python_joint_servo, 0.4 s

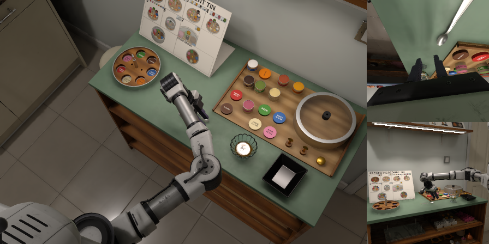R joints 41 90 -96 86 -110 110 126, 798 -101 66, -7 -54 -84, 99 8 -13, 30. Torso joints 635. Base. Camera 229 -345 1312, 39 23 -89, 35 -93 -9
arm.servo_j([0.714, 1.566, -1.674, 1.496, -1.927, 1.917, 2.194])
arm.gripper.move(0.030)
torso.move(0.635)
base.move(0.000, 0.000, 0.000)

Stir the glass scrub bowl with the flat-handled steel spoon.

arm.servo_j([0.570, 1.514, -1.609, 1.226, -1.897, 1.904, 2.389])
